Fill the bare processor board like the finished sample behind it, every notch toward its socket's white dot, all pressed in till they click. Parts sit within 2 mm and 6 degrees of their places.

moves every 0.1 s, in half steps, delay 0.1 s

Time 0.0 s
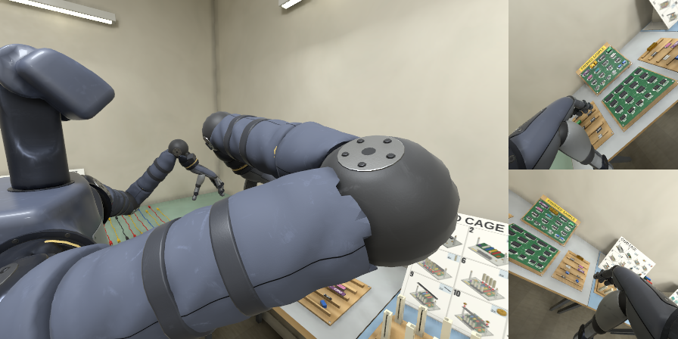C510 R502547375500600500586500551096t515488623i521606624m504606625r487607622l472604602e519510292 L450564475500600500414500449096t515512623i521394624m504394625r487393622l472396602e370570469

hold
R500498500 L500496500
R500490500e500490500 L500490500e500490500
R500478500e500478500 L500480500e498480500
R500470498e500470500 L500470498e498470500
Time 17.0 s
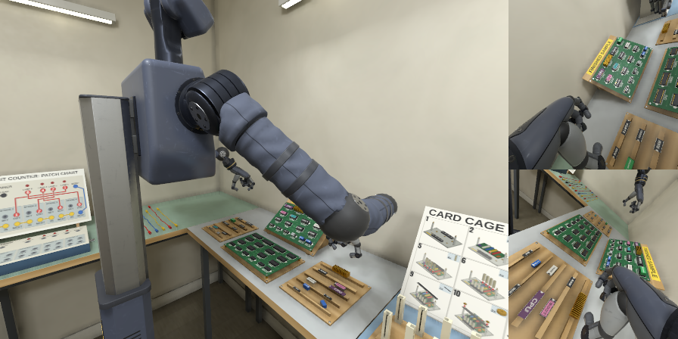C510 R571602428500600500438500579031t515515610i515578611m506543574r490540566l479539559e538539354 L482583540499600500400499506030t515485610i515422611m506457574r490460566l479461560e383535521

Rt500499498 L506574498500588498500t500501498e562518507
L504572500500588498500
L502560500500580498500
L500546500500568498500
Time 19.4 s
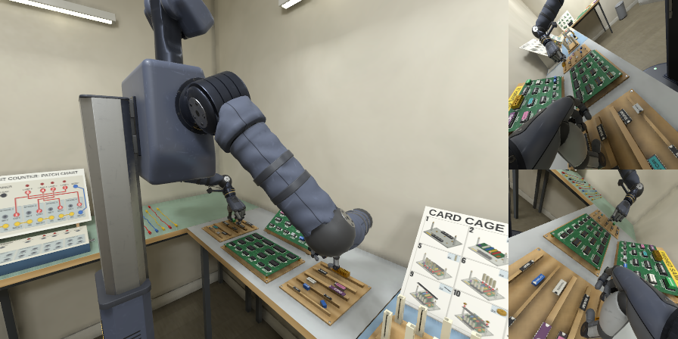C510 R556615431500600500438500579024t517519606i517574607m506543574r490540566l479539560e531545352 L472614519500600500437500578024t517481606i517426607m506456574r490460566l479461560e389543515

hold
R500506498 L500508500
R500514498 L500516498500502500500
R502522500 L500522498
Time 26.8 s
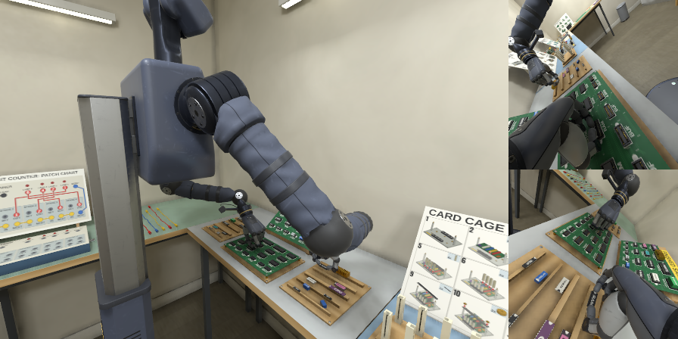C510 R556617430500600500438500578015t517526607i517566608m506545563r490543556l478541551e531546353 L494620470502600499439502579000t518462602i520446603m506457567r490460560l479461554e404558498

R482494509 L490502506t500504503i499495504r500499503l500500503
R451488516 L490490506t500507504i499493504m500500507r500501504l500501504
R417482524 L492480506t500507502i499492503
R392484531 L494480506500500500500t499512501i498486501r500501503l500500502
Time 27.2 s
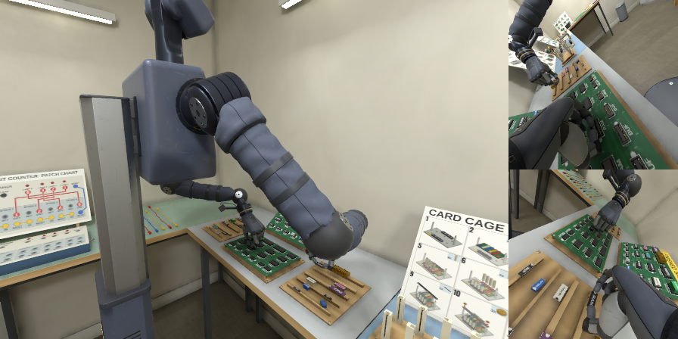C510 R548615433500600500438500578015t517526607i517566608m506545563r490543556l478541551e528547350 L493619471500600500439500579003t518467606i519440607m506457571r490460563l479461557e403557499

R380488535 L487486513t499513502i498487500m500499502l501500502
R382496535 L470488535500498500500
R394500531 L453488556500496500500t499505500r500499501l500500502
R423506525 L441490573500496500500r500499501
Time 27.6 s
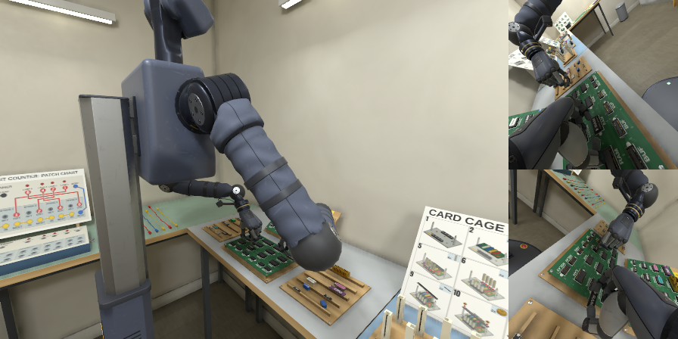C510 R523613440500600500438500578015t516526607i517566608m506545563r490543556l478541551e521552349 L488615476500600500438500578023t517480608i517426607m506456574r490461565l479462559e396554504

R453514514 L430492581498496500500
R480520505 L428496585500496500500
R496522500 L430498585500496500500e441460523
R502518498 L434500579500496502500
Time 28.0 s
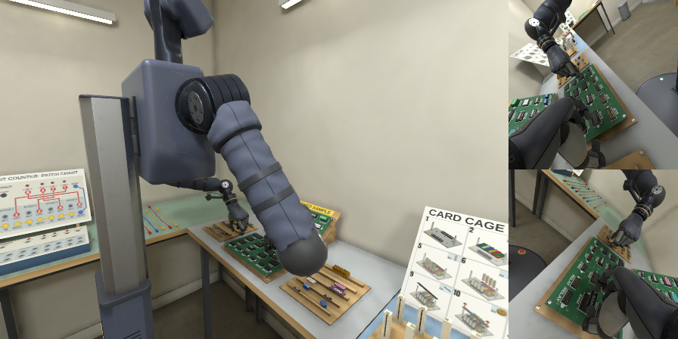C510 R514616443500600500438500578015t516526607i517566608m506545563r490543556l478541551e518554350 L473614495501600500435500576024t516480607i516426607m506456574r490460566l478461560e382544511

R500510500 L439502571500496502500
L456504552500496500500
L475508531
L489510514
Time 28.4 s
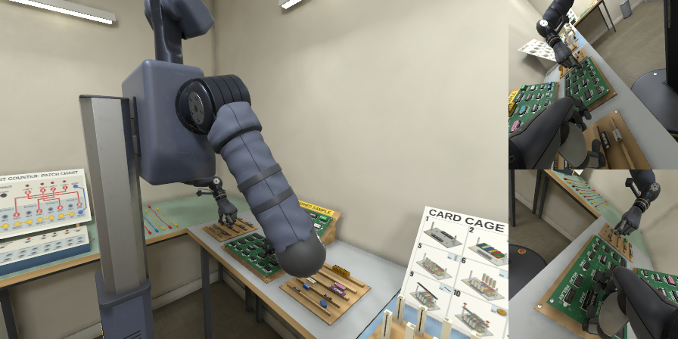C510 R514618443500600500438500578015t516526607i517566608m506545563r490543556l478541551e518554350 L461614508500600500433501574024t516480607i516426607m506456574r490460566l478461560e375539513

L498510502
L502508498
hold
L500502500
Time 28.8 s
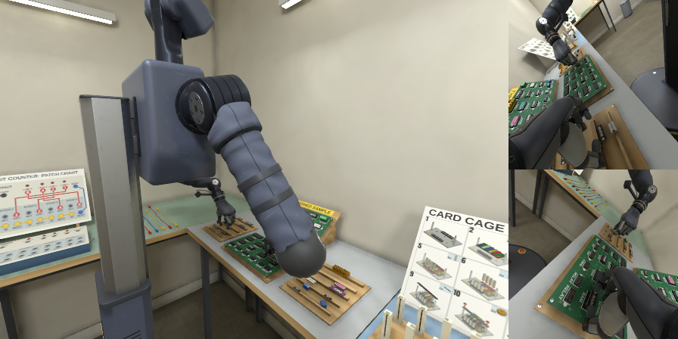C510 R514618443500600500438500578015t516526607i517566608m506545563r490543556l478541551e518554350 L460616509500600500433500574024t516480607i516426607m506456574r490460566l478461560e376539513

hold
hold
hold
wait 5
R502502500500504500500 L500506500
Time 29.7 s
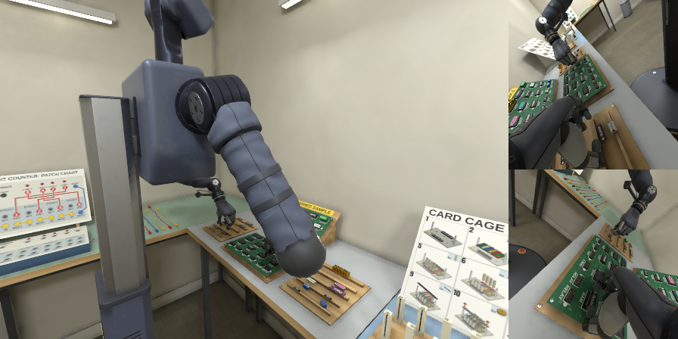C510 R514618443500600500438500578015t516526607i517566608m506545563r490543556l478541551e518554350 L460616509500600500433500574024t516480607i516426607m506456574r490460566l478461560e376539513

R502504500 L500512500
R500506500500502500500 L502520498
R500506500 L502526500
R500506500 L500524500
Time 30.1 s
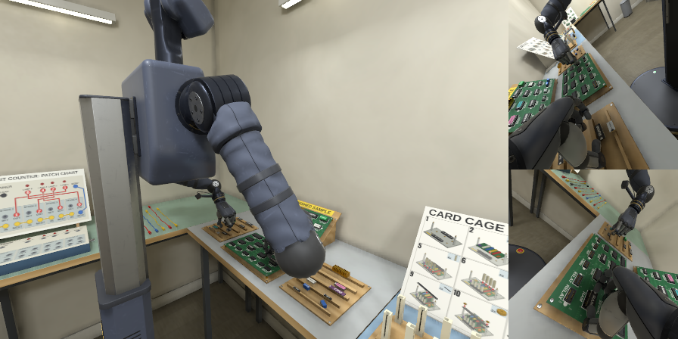C510 R514619443500600500439500580015t517526607i517566608m506545563r490543556l478541551e517555350 L461620509500600500433500574024t516480607i516426607m506456574r490460566l478461560e377541511

R500504500t500504498i501494498 L500520500t501496500i501504500
Rt500501499i500498499 L500516500t501495500i501505500
R500500500t500499500i500501500
R500494500t500498500i500502500 L500502500t500497500i500505501
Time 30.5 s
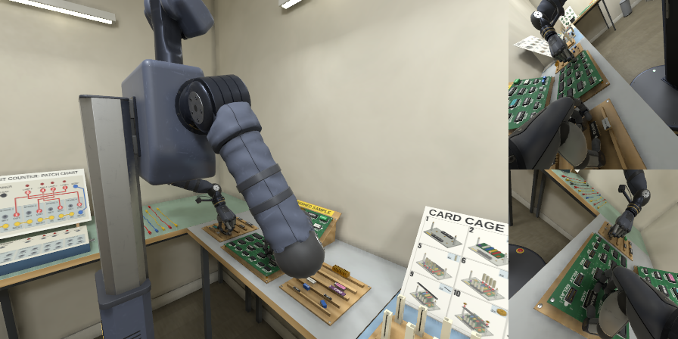C510 R514620443500600500439500580015t517525607i517567608m506545563r490543556l478541551e517555350 L461624509500600500433500574019t517477607i517430607m506456574r490460566l478461560e378543510

R500490500t500502499i500499500m500499512r500497510l501498509 Li500505501
R502492498t501505499i501496499m500499510r500497509l501498508 Lt500498500i500505500
R504496496t501508498i501493498m500500505r500499505l501499504 L500500500t500502499i500501499
Rt501504500i501495500m500500503r500500503l500500503 Lt500499499i500502498m500500499r500500499l501499499
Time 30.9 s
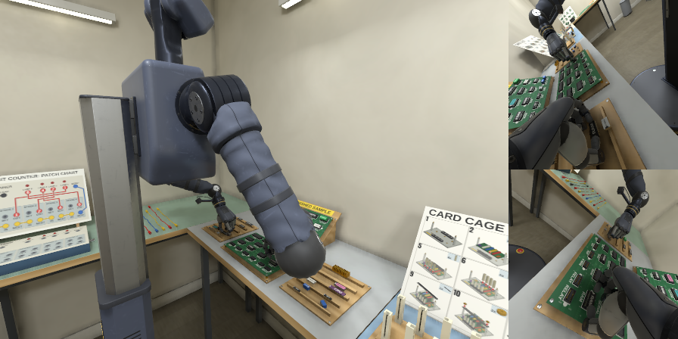C510 R514618443500600500439500579011t517528606i518565607m506543572r490540564l479539558e517554350 L461624509500600500433500574015t517475607i517434608m506456574r490460566l478461560e378543510

R502500498i500496501 Lt500498499i500503498m500500497r500500497l501500497
R504500498t500500501i500497501 L500498500t501496499i501504499
R504502498t500502500 L500492500m500500497r500500497l500500497
R502508498t500503500 L500484500t500496499i501505499m500500497r500500497l500500497
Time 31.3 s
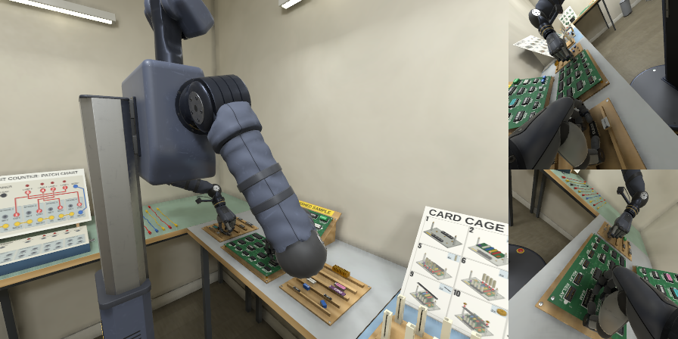C510 R515618442500600500439500580006t518531606i518560608m506543574r490540566l479539560e518554349 L461623509500600500433500574015t517475606i517434608m506456571r490460563l479461557e378543511

R500514500t500500499 L500476500t500495498i501507498m500500497
R498522500t500502499i500496499m500501499r500500499l500500499 L500472500t500494498i501508497m500500497r500500497l501499498
R500532498t501504498i501495498m500500497r500500497l501500497 L500472500m500500497r500500497l501499498
R500538496t501506499 L500484500
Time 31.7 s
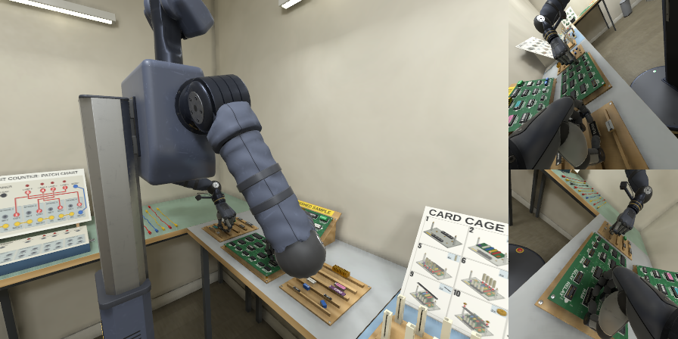C510 R515620443500600501439499580002t518533604i519557605m506543573r490540566l479539559e517555350 L461618509500600500433500574015t518475607i518434608m506456568r490460560l479460554e376540512

R502542494i500497501m500500497r500500497 L502496502t500493497m500500497r500499498l500499498
Rt500502502m500500497r500500497l501500497
Rl500500498
R505520488t500498504i499502505m500499500r500500499l500500499 Lm500499498r499499499l500499499
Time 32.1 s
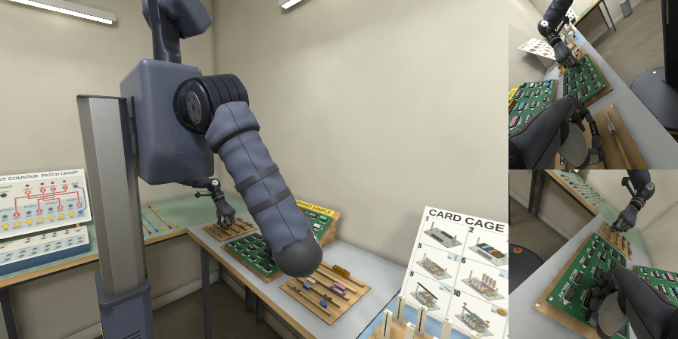C510 R515621444500600502440498580000t518538601i520553602m506543569r490540562l479539556e517555351 L460616509500600500433500574015t518474607i517434608m506456564r491459558l479459552e376540512

R505504488t500494505i498507506m500500502r500500502l500500502
R504490490t500491505i498510505m500500505r500501504l500500504
R502478492t500491504i498510504 Lr500499499l500500499
R500480498t500495501i499508502m500500502r500500502
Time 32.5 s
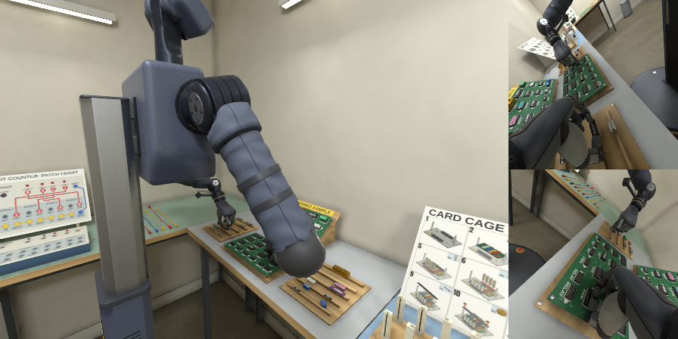C510 R516619442500600500439500580005t518532606i518561607m507543572r490540564l479539558e518554349 L461617509500600500433500574015t518474607i517434608m506455563r490458557l479458551e376540513

R498492500i500503501m500501502r500500502
Rt500500499i500501500
Ri500499500
R502500498t499496500i499504499 L502500498
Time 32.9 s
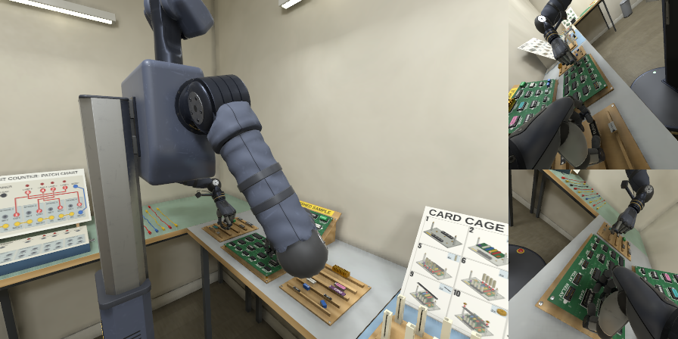C510 R515617442500600500439500580011t518529606i518565608m507544574r490540566l479539559e518554349 L461617509500600500433500574015t518474607i517434608m506455563r490458556l478459551e376540513

R506498494t499490501i499509499 L504498494
R515494489 L511496486500502500500
R533490475t499494500i499505500 L527490469
R556488460500498500500 L544486450500504500500
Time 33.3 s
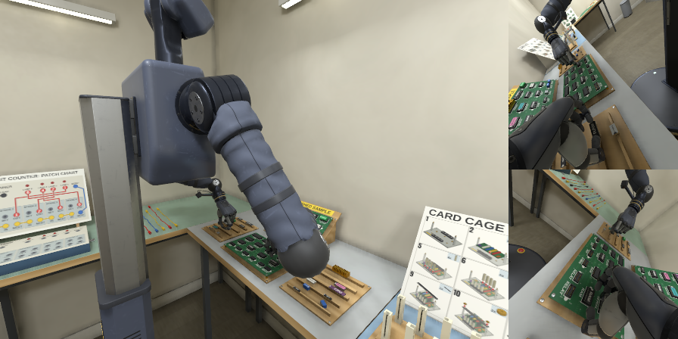C510 R518616440500600500439500580023t517520607i517573607m507544575r490540566l479539559e520552347 L462616507500600500434500575015t518474607i517434608m506455563r490458556l478459551e378541512

R573488445 L557486433
R581492438 L563490425500504500500
R579496440500498500500 L563494425500504500500
R570500447 L557500435500504500500
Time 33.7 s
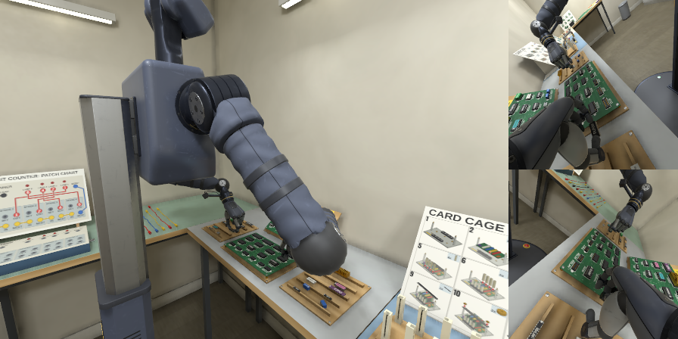C510 R534614428500600500439500579024t516520606i516574607m507544575r490540566l479539559e525545340 L475613492500600500436500577015t518474607i517434608m506455563r490458556l478459551e388548509

R552504462 L540508454
R529506477 L523514473
R512508491 L509518488
R502510498 L500520496
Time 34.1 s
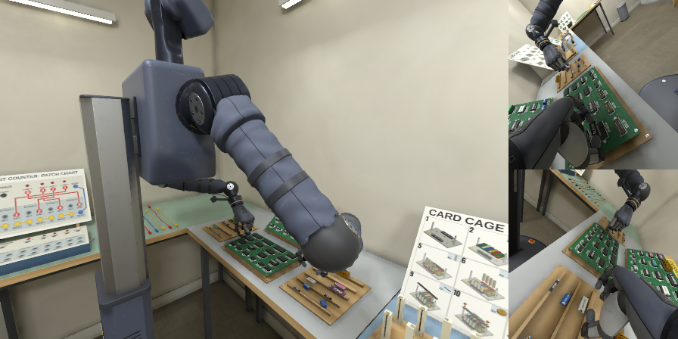C510 R544615421500600500438500579024t516520606i516574607m507544575r490540566l479539559e526543338 L483615483500600500437500578015t518474607i517434608m506455563r490458556l478459551e394552505

R498508502 L498516500
R500504500 L500510500
hold
hold
